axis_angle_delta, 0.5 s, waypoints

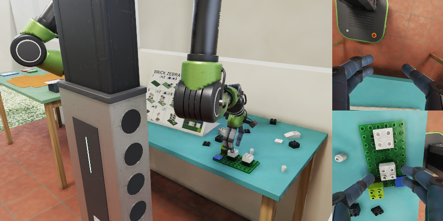R 369 -149 69, -6 1 -100, -100 -1 6, 47, tips 0 -32 145, 12 32 147, -12 32 147. L 131 270 137, -1 0 -100, -8 100 0, 50, tips 0 34 145, 12 -33 146, -12 -33 146. Base. Camera -503 -606 581, 68 64 -35, 68 -73 -2

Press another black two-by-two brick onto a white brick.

right position: 15.2 -8.0 1.8; rotation: -0.01 -0.11 -0.99 15.6; gripper: 5.0; thumb: 0.0 -0.2 0.0; index: 0.0 0.1 0.0; middle: 0.0 0.1 0.0
left position: 0.0 0.0 0.0; rotation: -0.39 -0.92 -0.04 0.1; gripper: 5.0; thumb: 0.0 0.0 0.0; index: 0.0 0.0 0.0; middle: 0.0 0.0 0.0
